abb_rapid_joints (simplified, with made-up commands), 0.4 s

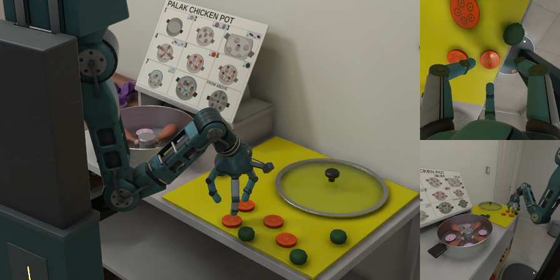R joints 53 2 134 18 -99 159, 295 -232 75, 0 0 -100, -91 40 0, 62, tips 0 -39 152, 34 20 152, -34 20 152. Torso joints 701. Base. Camera -947 -932 978, 76 47 -46, 53 -85 1
MoveAbsJ [53.2,1.6,133.7,18.5,-98.8,159.5], v10, fine, tool0;
g_MoveTo 61.8;
Set_thumb [0.0,-39.0,152.3];
Set_index [34.2,19.8,152.3];
Set_middle [-33.8,19.5,152.1];
Set_torso [701.1];
Set_base [0.0,0.0,0.0];

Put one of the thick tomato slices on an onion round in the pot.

MoveAbsJ [53.5,-2.1,127.7,18.4,-89.7,156.3], v150, fine, tool0;
g_MoveTo 61.5;
Set_thumb [0.0,-38.4,152.3];
Set_index [34.6,19.4,152.3];
Set_middle [-33.8,20.0,152.1];
